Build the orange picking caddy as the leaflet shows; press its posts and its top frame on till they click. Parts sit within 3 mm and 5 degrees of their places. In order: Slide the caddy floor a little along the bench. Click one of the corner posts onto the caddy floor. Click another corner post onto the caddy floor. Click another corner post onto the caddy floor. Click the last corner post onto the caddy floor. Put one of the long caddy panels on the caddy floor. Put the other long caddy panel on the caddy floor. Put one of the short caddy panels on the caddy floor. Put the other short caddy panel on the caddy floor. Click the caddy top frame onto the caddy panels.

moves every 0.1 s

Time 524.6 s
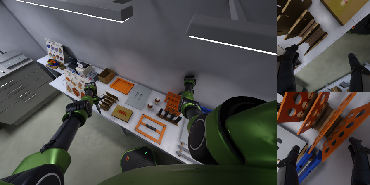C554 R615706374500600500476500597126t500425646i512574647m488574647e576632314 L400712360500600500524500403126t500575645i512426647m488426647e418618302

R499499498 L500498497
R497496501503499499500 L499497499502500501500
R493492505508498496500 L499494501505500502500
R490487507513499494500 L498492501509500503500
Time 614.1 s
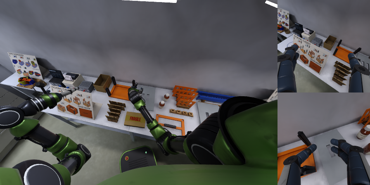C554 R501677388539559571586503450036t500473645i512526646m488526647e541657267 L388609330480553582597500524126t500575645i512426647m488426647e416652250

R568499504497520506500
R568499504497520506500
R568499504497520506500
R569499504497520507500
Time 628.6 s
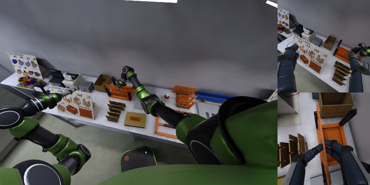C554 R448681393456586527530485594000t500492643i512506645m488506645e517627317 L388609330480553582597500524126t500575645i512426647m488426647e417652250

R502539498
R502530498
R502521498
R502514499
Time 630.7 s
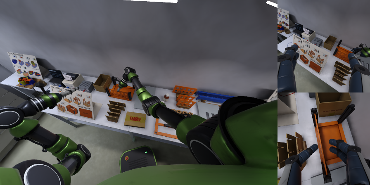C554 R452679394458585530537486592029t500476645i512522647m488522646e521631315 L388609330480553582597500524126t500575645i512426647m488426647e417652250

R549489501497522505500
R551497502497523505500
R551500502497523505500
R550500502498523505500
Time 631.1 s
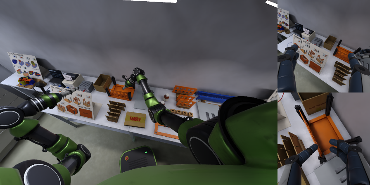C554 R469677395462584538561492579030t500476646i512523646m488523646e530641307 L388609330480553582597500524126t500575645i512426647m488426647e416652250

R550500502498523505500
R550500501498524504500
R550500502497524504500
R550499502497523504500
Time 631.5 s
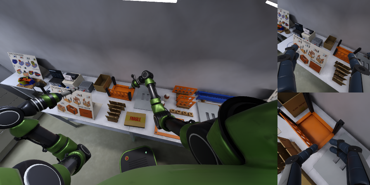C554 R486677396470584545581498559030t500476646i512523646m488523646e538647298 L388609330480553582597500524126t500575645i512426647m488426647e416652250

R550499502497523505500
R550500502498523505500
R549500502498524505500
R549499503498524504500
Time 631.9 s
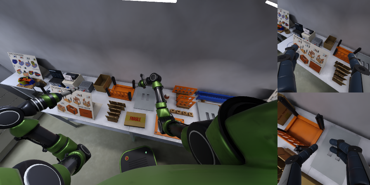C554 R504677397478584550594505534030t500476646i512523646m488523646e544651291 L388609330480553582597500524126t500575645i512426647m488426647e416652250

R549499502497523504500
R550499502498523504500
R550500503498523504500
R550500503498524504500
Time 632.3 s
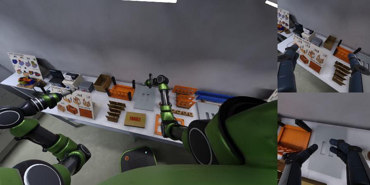C554 R521677398488585552599511506030t500476646i512523646m488523646e548653286 L388609330480553582597500524126t500575645i512426647m488426647e416652250

R549499503497524504500
R549499502497524504500
R549499502497523504500
R549499502498523504500
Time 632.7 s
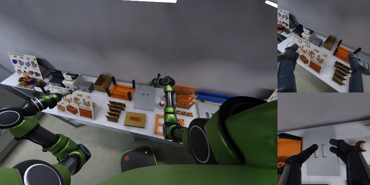C554 R539677399498586551596516477030t500476646i512523646m488523646e551654284 L388609330480553582597500524126t500575645i512426647m488426647e416652250

R550499503498523504500
R550499503498524504500
R550499503498524504500
R549499503498524504500
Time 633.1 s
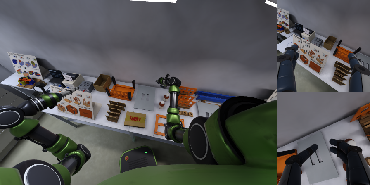C554 R556677401507588547585519451030t500476646i512523646m488523646e553654283 L388609330480553582597500524126t500575645i512426647m488426647e416652250

R549499503498523504500
R549499503497523504500
R549499503497523504500
R549499503498524504500
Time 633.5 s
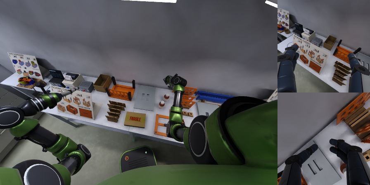C554 R573677402515590541567522429030t500476646i512523646m488523646e556653285 L388609330480553582597500524126t500575645i512426647m488426647e416652250

R550499503498524504500
R549499503498523504500
R550499503497523504500
R550499503497523504500
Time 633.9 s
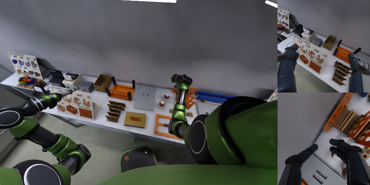C554 R591677403520592533543522412030t500476646i512523646m488523646e560651290 L388609330480553582597500524126t500575645i512426647m488426647e416652250

R550499503497524504500
R549499503498524504500
R549498504498524504500
R549499503498523504500
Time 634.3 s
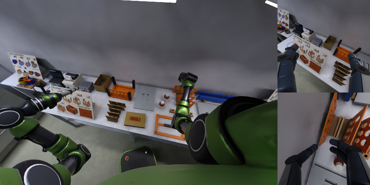C554 R608677404523594524515521403030t500476646i512523646m488523646e566647296 L388609330480553582597500524126t500575645i512426647m488426647e416652250

R548500503498522504500
R544507502498520503500
R538514502498518503500
R526521501498513502500
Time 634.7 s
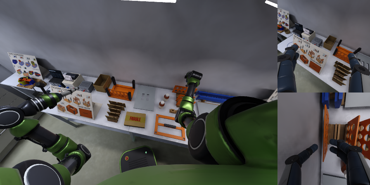C554 R624680405523596515489518402030t500476646i512523646m488523646e572642302 L388609330480553582597500524126t500575645i512426647m488426647e416652250

R514523500
R505520499
R501514498
R500508498
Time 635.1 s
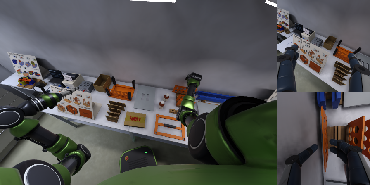C554 R628687405523596512483517403030t500476646i512523646m488523646e573641304 L388609330480553582597500524126t500575645i512426647m488426647e416652250

R500504499
hold
R500500499
hold
hold
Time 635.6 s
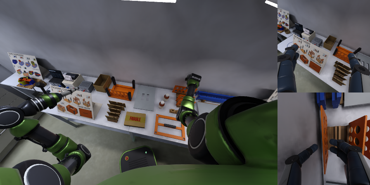C554 R628688405524596513483517403030t500476646i512523646m488523646e573641304 L388609330480553582597500524126t500575645i512426647m488426647e416652250

R499499499500501500500
R499500499t500504500i500496500m500496500
R499507500t500505500i500495500
R500515502t500505500m500495500
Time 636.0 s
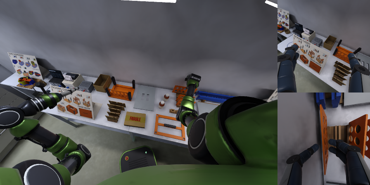C554 R628690406523596512482517403023t500480646i512520646m488520646e573641304 L388609330480553582597500524126t500575645i512426647m488426647e416652250

R500521503501501499500t500505500i500495500m500495500
R500522503t500505500i500495500m500495500
R499519502t500505500i500495500m500495500
R499513501t500505500i500495500m500495500
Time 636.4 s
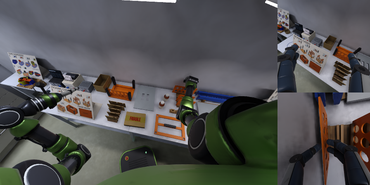C554 R628697407524596513481517403012t500485646i512515646m488514646e573640305 L388609330480553582597500524126t500575645i512426647m488426647e416652250

R499507500t500505500i500495500m500495500
Rt500505500i500495500m500495500
Rt500505500i500495500m500495500
Rt500505500i500495500m500495500
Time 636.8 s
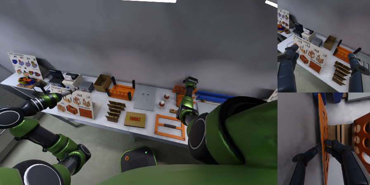C554 R628699407524596513481518403002t500490646i512510647m488510647e573640305 L388609330480553582597500524126t500575645i512426647m488426647e416652250

Rt500501500i500495500m500499500
Rt500508496i500495497m500494497
Rt500521488i500485492m500484492
Rt500532478i500476486m500475486
R500497499t500533476i500473484m500473484
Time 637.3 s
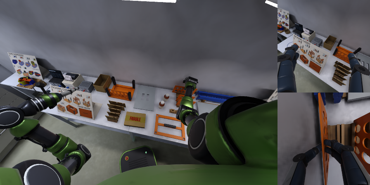C554 R628699407524596513481517403000t500493645i512508646m488508646e573640305 L388609330480553582597500524126t500575645i512426647m488426647e416652250

R500495499t500532477
R500487499500500500500
R499480499499500501500t500531478
R499473497495501502500
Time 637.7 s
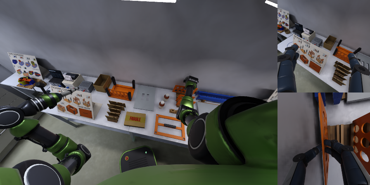C554 R628697407524596512481517403000t500493644i512508646m488508646e573640305 L388609330480553582597500524126t500575645i512426647m488426647e416652250

R498469494490502502500
R498465491484503503500
R497462488481504504500
R498454488481504504500
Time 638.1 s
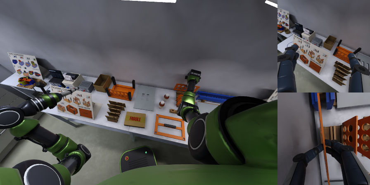C554 R627685404521598496478501402000t500494643i512508646m488508646e575635311 L388609330480553582597500524126t500575645i512426647m488426647e416652250

R498446489484504504500
R500439491489503502500
R502438490
R506449484499500500500t500529480m500473484
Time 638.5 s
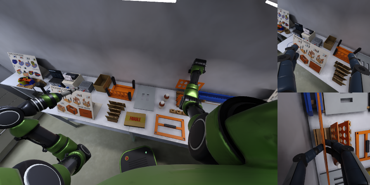C554 R627666401517597481475486404000t500494643i512508646m488508646e577628318 L388609330480553582597500524126t500575645i512426647m488426647e416652250

R511462477501500500500
R512479475
R511489478501500500500
R507495486
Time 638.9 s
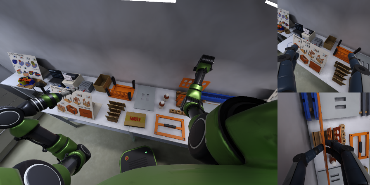C554 R631656394517597483475487404000t500494643i512508646m488508646e579630315 L388609330480553582597500524126t500575645i512426647m488426647e416652250

R503498493
hold
hold
hold
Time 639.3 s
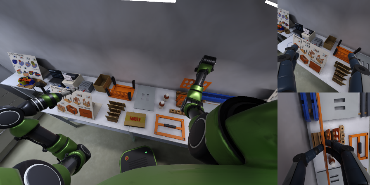C554 R632656392517597483475488404000t500494643i512508646m488508646e580631314 L388609330480553582597500524126t500575645i512426647m488426647e416652250

hold
hold
R499498498
R498498498t500529481i500472483m500472484
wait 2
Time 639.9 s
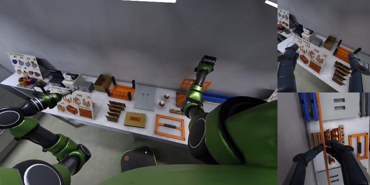C554 R631656392517597483475488404000t500494643i512508646m488508646e580631314 L388609330480553582597500524126t500575645i512426647m488426647e416652250

hold
hold
B501503500
B504508500
R498498498 B507514500
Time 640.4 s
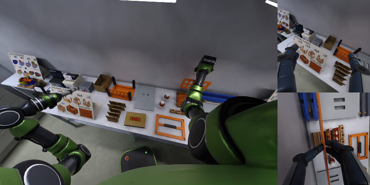C554 R631656392517597483475487404000t500494643i512508646m488508646e578631314 L387608330480553582597501524126t500575645i512426647m488426647e415652250

B510520500
B512525500
B515531500
B517536500
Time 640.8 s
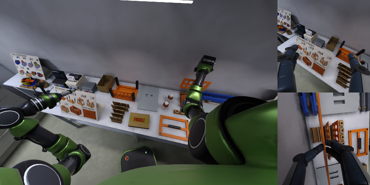C554 R631656392517597483475487404000t500494643i512508646m488508646e579631314 L387609330480553582597500524126t500575645i512426647m488426647e415652250

B519541500
B521545500
Rt500528482m500472483 B524550500
B526554500
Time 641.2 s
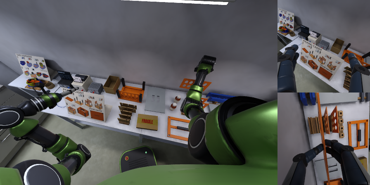C554 R631656392517597483475488404000t500494643i512508646m488508646e578631314 L387609330480553582597500524126t500575645i512426647m488426647e415652250

B527557500
B528560500
B530562500
B531564499
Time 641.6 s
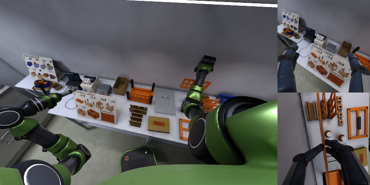C554 R631656392517597483475487404000t500494643i512508646m488508646e579631313 L387609330480553582597500524126t500575645i512426647m488426647e416652250

B532566499
B532568500
B532568500
B532568500
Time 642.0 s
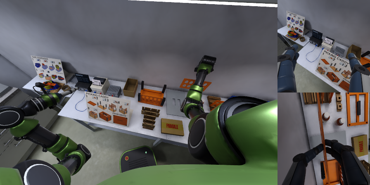C554 R631656392517597483475487404000t500494643i512508646m488508646e579631313 L388609330480553582597500524126t500575645i512426647m488426647e416652250

B532568500
B532567500
B531565500
R500499499 B530563500
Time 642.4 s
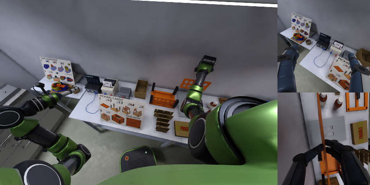C554 R631655392518597483475488404000t500494643i512508646m488508646e580631313 L388609330480553582597500524126t500575645i512426647m488426647e416652250

B529561500
B528558500
B526554500
Rt500527483i500471482m500471482 B524550500
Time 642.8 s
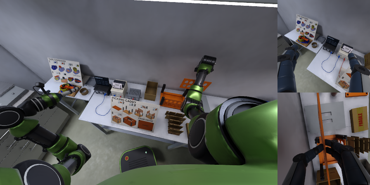C554 R631655392518597483475488404000t500494643i512508646m488508646e580631313 L388609330480553582597500524126t500575645i512426647m488426647e417652250

B522546500
B520542500
B518538500
B515532500
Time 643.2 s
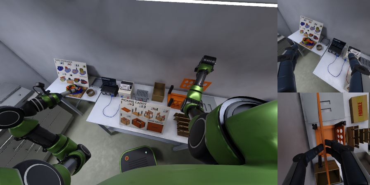C554 R631655392518597483475488404000t500494644i512508646m488508646e580631313 L388609330480553582597500524126t500575645i512426647m488426647e416652250

B513527500
B510521500
B507516499
B504509500
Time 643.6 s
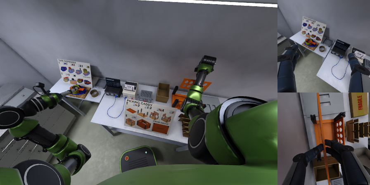C554 R632655392518597483475488404000t500494644i512508646m488508646e581631313 L388609330480554582597500524126t500575645i512426647m488426647e417652250

B502504500
hold
hold
hold
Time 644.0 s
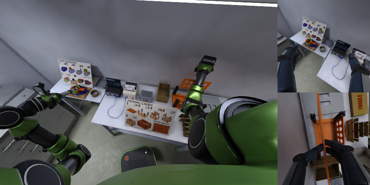C554 R631656392517597483475488404000t500494644i512508646m488508646e579631313 L388609330480553582597500524126t500575645i512426647m488426647e416652250

hold
hold
hold
hold
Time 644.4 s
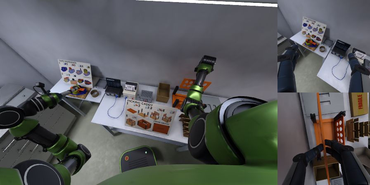C554 R631656392518597483475487404000t500494644i512508646m488508646e580631313 L388609330480553582597500524126t500575645i512426647m488426647e416652250

hold
Rt500527484i500471481
hold
hold
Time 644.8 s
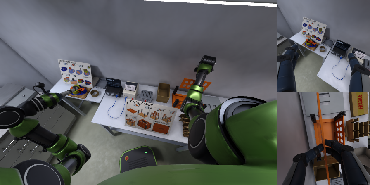C554 R631656392517597483475487404000t500494644i512508646m488508646e579631313 L388609330480553582597500524126t500575645i512426647m488426647e416652250

hold
L499501498
Re501503503 L499505498e500505501
Re501506504 L499510498e500510501
Re502510505 L500514499e499515502
